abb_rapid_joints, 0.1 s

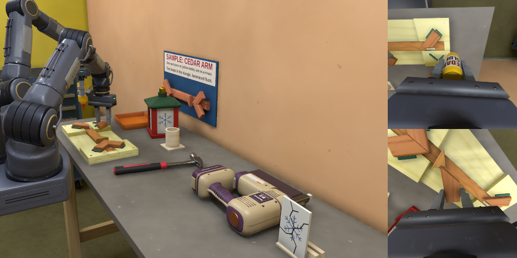R joints -55 72 -3 59 -9 66 14, 394 256 956, 0 0 -100, -71 71 0, 37. L joints 29 15 -9 91 -15 62 -38, 370 505 1041, 0 0 -100, 10 100 0, 40. Torso joints 569. Base. Camera -41 -1225 1411, 49 81 -31, 86 -51 1
T_ROB_R: MoveAbsJ [-54.8,72.0,-3.2,58.9,-9.5,65.5,13.6], vmax, fine, tool0;
T_ROB_R: g_MoveTo 37.0;
T_ROB_L: MoveAbsJ [29.5,15.1,-9.3,91.1,-15.2,62.2,-38.0], vmax, fine, tool0;
T_ROB_L: g_MoveTo 40.2;
Set_torso [569.4];
Set_base [0.0,0.0,0.0];

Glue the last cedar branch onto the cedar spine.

T_ROB_R: MoveAbsJ [-54.8,71.9,-3.2,59.1,-9.5,65.4,13.6], vmax, fine, tool0;
T_ROB_R: g_MoveTo 31.1;
T_ROB_L: MoveAbsJ [29.3,15.0,-9.2,91.2,-15.3,62.3,-37.8], vmax, fine, tool0;
T_ROB_L: g_MoveTo 36.4;
Set_base [-0.3,49.8,-0.1];
